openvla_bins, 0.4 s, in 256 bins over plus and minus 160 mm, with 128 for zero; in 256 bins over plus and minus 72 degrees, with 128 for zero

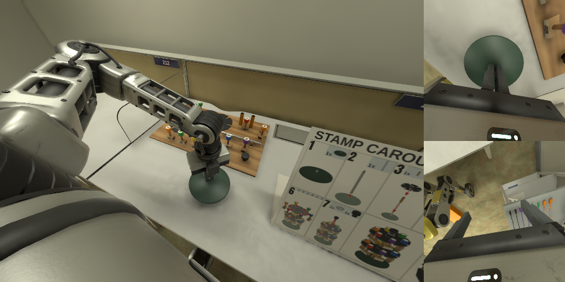R 496 395 -124, 0 71 70, 85 37 -37, 110. L -10 117 463, 0 71 71, 93 -26 26, 5. Base. Head 31 45. Camera 476, 0 -71 -70

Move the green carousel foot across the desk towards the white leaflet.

128 128 128 128 128 128 255 139 145 137 128 128 128 0 128 128 128 128 128
